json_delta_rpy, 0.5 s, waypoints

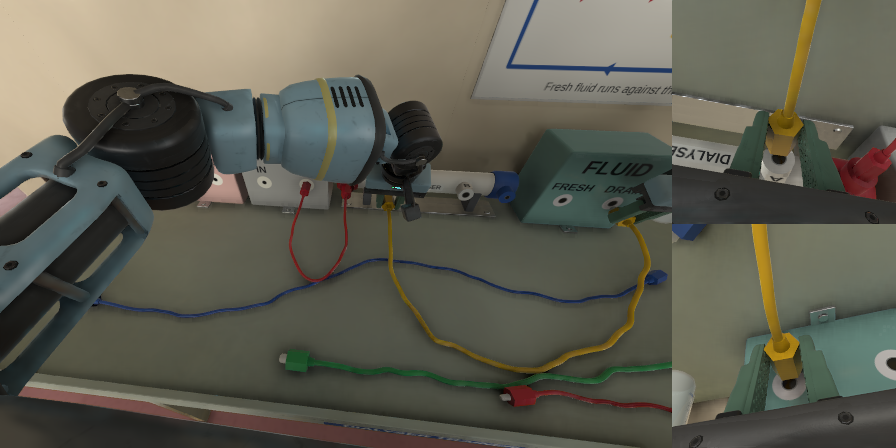R 619 -545 80, 38 1 -92, -2 100 0, 28. L 609 -58 81, 39 0 -92, 1 100 1, 28. Base. Head 6 45. Camera 178 9 440, 70 8 -71, 11 -99 0

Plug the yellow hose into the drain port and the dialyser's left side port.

{"right": {"position": {"x": 17.1, "y": -3.8, "z": 3.7}, "rotation": {"roll": -0.2, "pitch": -0.4, "yaw": 0.0}, "grip": 0.00}, "left": {"position": {"x": 16.1, "y": 3.9, "z": 2.6}, "rotation": {"roll": -0.4, "pitch": -0.4, "yaw": -0.6}, "grip": 0.00}, "base": {"forward": 0.1, "left": 0.0, "turn_left": 0.0}, "head": {"pan": 0.0, "tilt": -0.1}}
